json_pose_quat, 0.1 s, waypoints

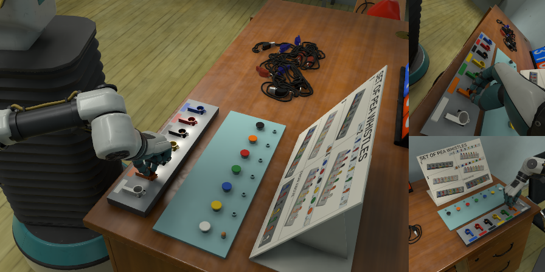R 401 -362 54, 1 3 -100, 36 93 3, 3, tips 15 37 124, 24 56 125, 7 55 125, -10 41 62, -22 40 57. Camera 570 -971 701, -5 75 -66, 100 7 0
{"arm": {"position": [0.401, -0.362, 0.054], "rotation": [0.002, 0.181, 0.983, 0.017], "gripper": 0.003, "thumb": [0.015, 0.037, 0.124], "index": [0.024, 0.056, 0.125], "middle": [0.007, 0.055, 0.125], "ring": [-0.010, 0.041, 0.062], "little": [-0.022, 0.040, 0.057]}}

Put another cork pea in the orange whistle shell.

{"arm": {"position": [0.402, -0.362, 0.054], "rotation": [0.002, 0.188, 0.982, 0.016], "gripper": 0.001, "thumb": [0.015, 0.038, 0.124], "index": [0.023, 0.056, 0.125], "middle": [0.007, 0.055, 0.126], "ring": [-0.010, 0.041, 0.063], "little": [-0.021, 0.040, 0.057]}}
